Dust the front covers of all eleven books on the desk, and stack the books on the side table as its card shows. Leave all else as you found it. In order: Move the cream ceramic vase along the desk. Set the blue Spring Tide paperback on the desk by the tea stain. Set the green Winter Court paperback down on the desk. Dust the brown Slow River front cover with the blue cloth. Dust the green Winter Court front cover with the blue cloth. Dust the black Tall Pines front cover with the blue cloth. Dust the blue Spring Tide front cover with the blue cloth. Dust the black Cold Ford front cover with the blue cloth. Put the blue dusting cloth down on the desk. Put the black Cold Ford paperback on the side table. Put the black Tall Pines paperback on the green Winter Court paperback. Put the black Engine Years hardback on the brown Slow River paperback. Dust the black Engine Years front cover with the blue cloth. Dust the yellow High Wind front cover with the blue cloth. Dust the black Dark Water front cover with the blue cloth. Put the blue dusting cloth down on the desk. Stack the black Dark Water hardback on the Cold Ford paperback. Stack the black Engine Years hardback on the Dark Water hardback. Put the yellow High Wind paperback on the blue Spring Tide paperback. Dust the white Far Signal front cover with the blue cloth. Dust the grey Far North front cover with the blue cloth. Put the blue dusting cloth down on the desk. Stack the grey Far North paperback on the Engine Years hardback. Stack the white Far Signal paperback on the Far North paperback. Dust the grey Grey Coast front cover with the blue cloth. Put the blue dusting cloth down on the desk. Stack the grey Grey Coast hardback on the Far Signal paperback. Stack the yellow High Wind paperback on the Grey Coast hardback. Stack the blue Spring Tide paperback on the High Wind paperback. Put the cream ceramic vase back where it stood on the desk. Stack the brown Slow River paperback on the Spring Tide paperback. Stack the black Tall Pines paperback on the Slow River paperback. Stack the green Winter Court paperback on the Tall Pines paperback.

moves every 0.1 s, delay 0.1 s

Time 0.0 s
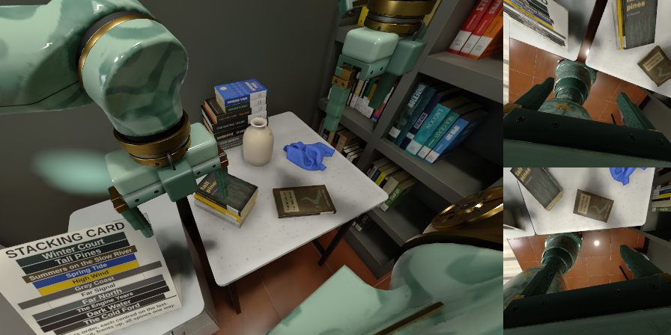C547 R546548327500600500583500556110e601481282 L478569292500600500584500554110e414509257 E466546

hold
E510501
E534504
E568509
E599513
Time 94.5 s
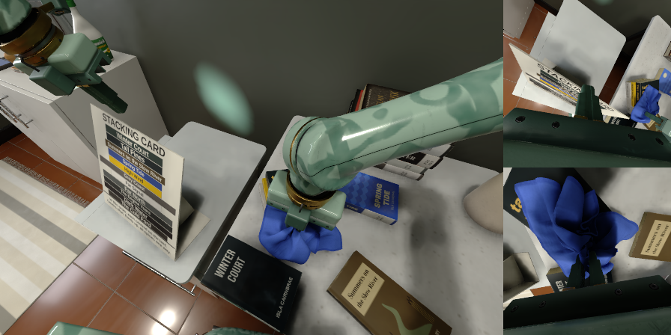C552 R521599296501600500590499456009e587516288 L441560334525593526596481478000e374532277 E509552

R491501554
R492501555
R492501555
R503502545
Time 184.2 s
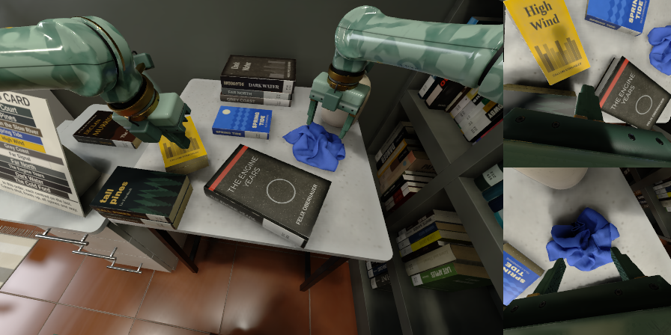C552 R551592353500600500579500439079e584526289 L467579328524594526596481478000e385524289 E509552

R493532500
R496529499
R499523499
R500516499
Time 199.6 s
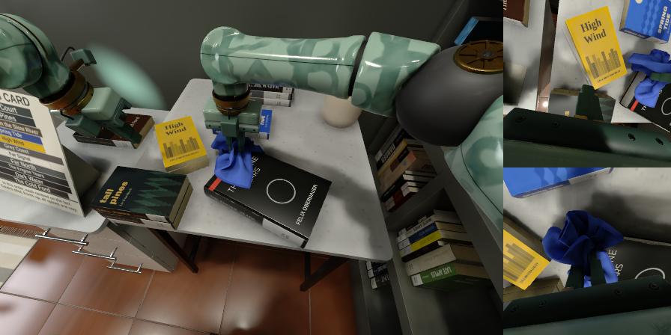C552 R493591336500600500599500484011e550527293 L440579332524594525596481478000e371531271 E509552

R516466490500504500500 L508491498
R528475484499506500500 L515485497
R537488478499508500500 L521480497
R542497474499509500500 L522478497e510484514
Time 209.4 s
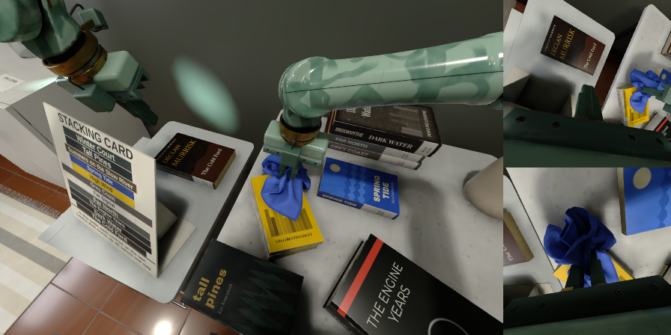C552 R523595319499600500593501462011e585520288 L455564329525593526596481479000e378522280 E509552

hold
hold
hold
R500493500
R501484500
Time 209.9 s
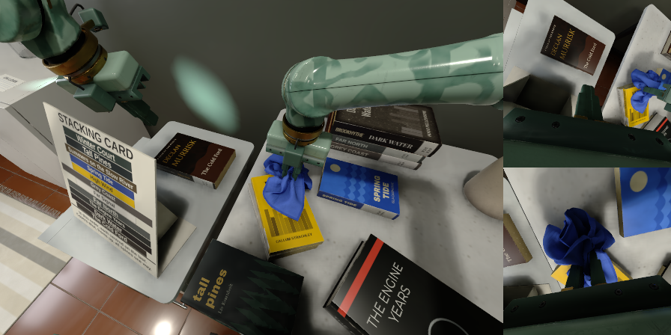C552 R524595319500600500593500462011e586520288 L455564329525593526596481479000e378522280 E509552

R504471501501500500500
R509463502
R521465506503499498500
R535473511505499497500
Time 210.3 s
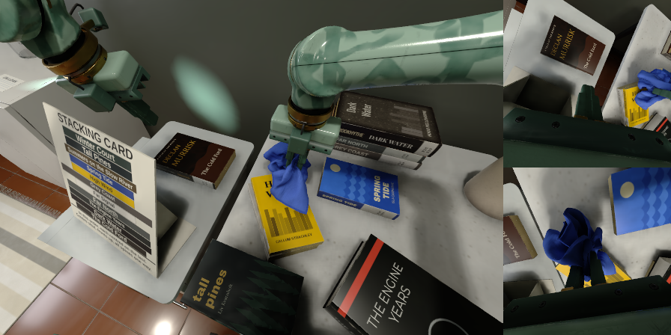C552 R527582320500600501593501462011e589512284 L455564329525593526596481479000e378522280 E509552

R545483515507500497500
R550489517508500497500
R551493517508500497500
R551493517508500496500
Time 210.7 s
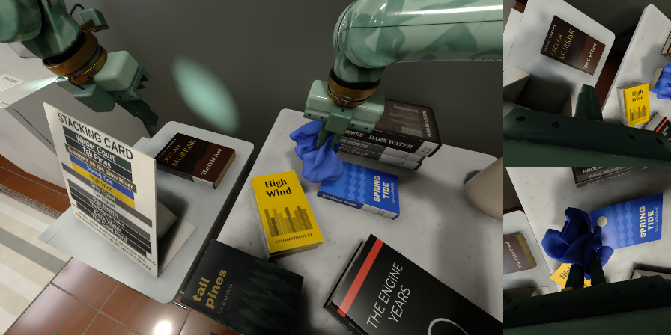C552 R543576326504599510593501463011e599510278 L455564329525593526596480479000e378522280 E509552

R552492517508500496500
R552492517508499496500
R551492517509499497500
R551492518509500497500
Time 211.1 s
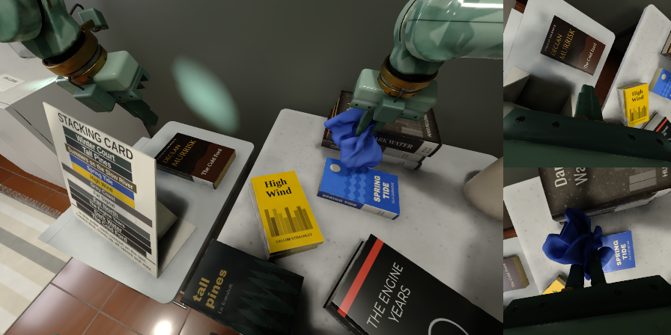C552 R565573333508597521593500463011e611513270 L455564329525593526596480479000e378522280 E509552

R551492518509500497500
R551493517508500496500
R551492517508500496500
R550491517509500496500
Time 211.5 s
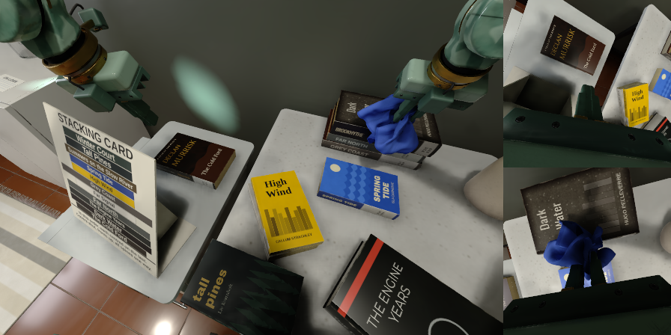C552 R590570341513593534593500463011e622518260 L455564329525593526596481479000e378522280 E509552

R549492517509500497500
R545494516508500497500
R534502512506500498500
R522512508504500498500
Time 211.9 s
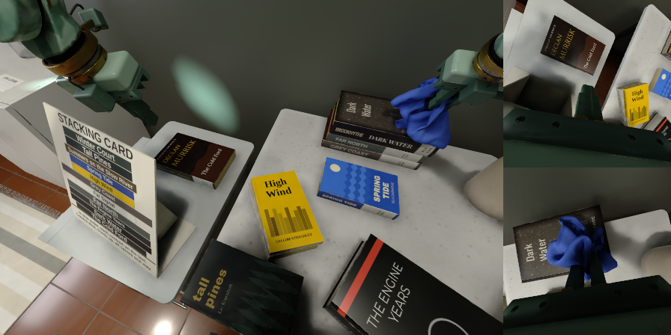C552 R608568347517589543593500463011e625521256 L455564329525593526596481479000e378522280 E509552

R511522504
R503528501501499500500
R500525499
R499518499
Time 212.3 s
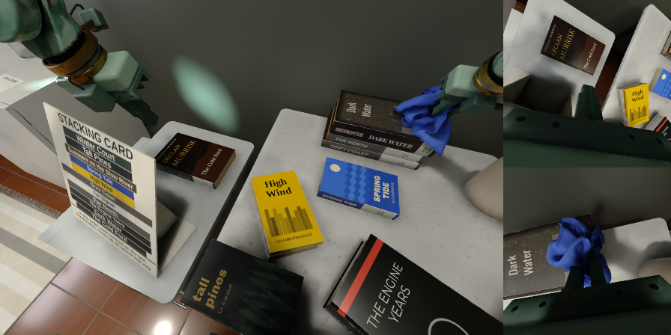C552 R614576349519587546593500462011e627526255 L455564329525593526596481479000e378522280 E509552

R499509499
hold
hold
hold
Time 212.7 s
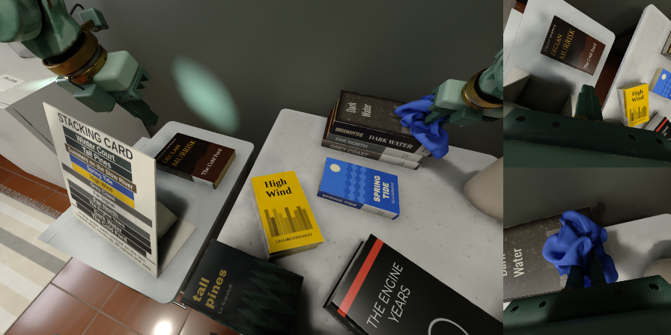C552 R614581349518587546593500463011e627529255 L455564329525593526596481479000e378522280 E509552

R496500501
R478502508
R457504516
R446504520
R444503521500500500500
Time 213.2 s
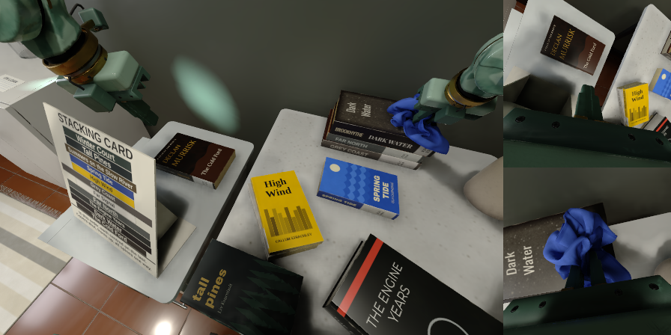C552 R605582352518587546593500463011e623528261 L455564329524593526596481479000e378522280 E509552

R445502520
R445502520
R445502521
R450501523
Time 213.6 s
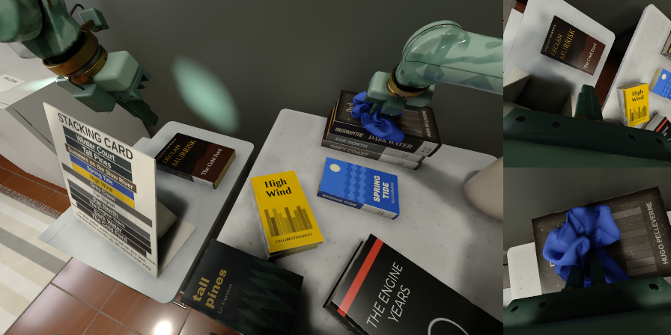C552 R582583362519587546593500462011e610528275 L455564329524593526596481479000e378522280 E509552

R475501535
R505501543501500500500
R533501523
R550501496
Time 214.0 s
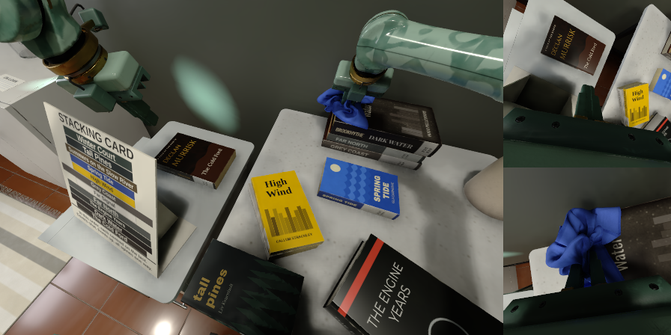C552 R571584375518587545593500462011e594530286 L455564329524593526596481479000e378522280 E509552

R559501480
R558501478
R556501478
R556501478
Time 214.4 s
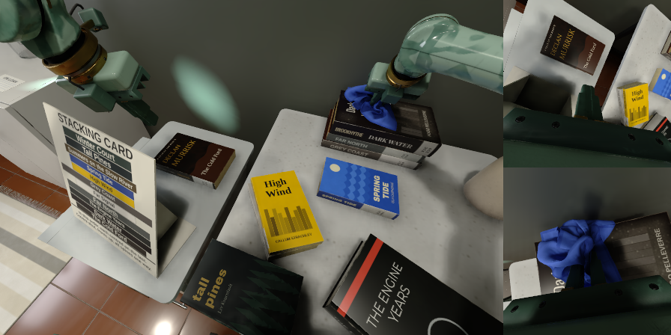C552 R593584371518586547593501462011e608532277 L455564329525593526596481479000e378522280 E509552

R556502478
R552502476
R529502466
R504502455
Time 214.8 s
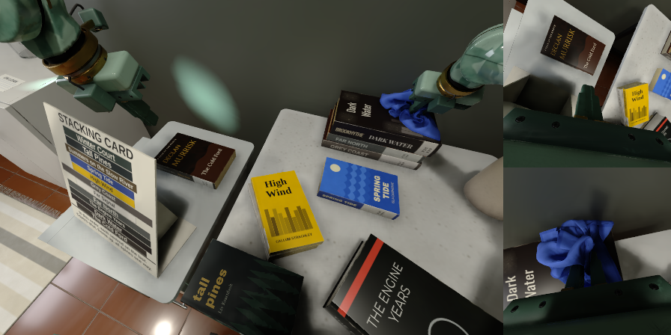C552 R615584361518586547593501462011e621534265 L455564329525593526596480479000e378522280 E509552

R490503448
R488503450
R492503468
hold
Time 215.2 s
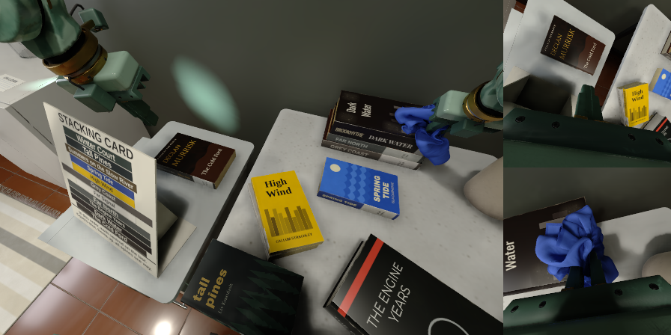C552 R614584342519586548592500462011e631534249 L455564329525593526596480479000e378522280 E509552

R499503498
hold
R499503500
R484502506
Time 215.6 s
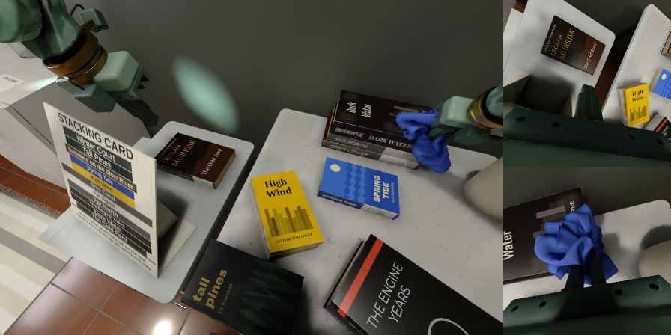C552 R613584339519586547592500462011e631534247 L455564329525593526596481479000e378522280 E509552

R465502513
R453503518
R450502519499499500500
R450502519
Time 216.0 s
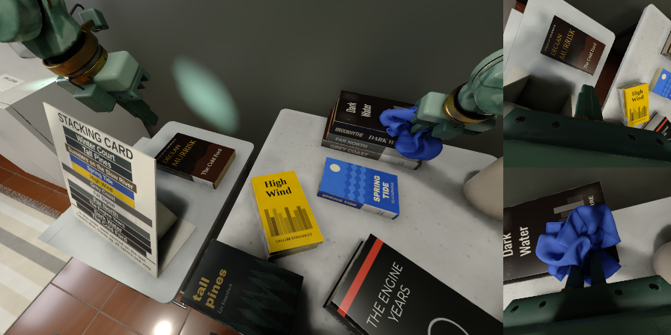C552 R601584344520586547592500462011e627533256 L455564329524593526596481479000e378522280 E509552

R449502519
R449502519
R449502519
R450502519
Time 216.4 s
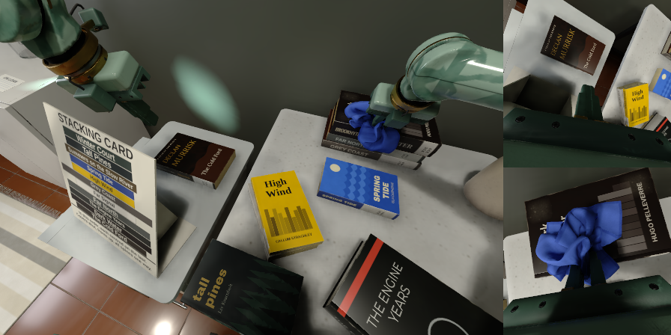C552 R581584352519587546593499462011e616532270 L455564329524593526596481479000e378522280 E509552

R451502519
R471502528
R496501540
R514501547
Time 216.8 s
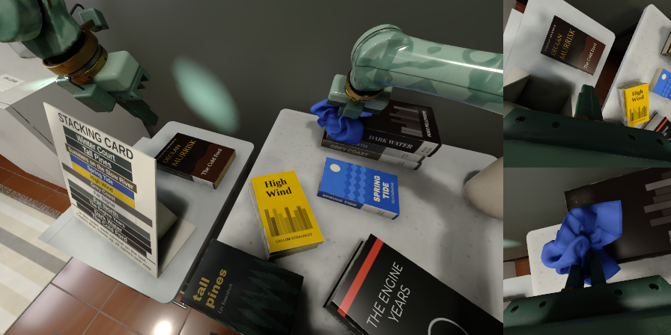C552 R564584361519587546593499462011e601532282 L455564329524593526596481479000e378522280 E509552

R518501548
R519500548502500499500
R519500548
R529501527
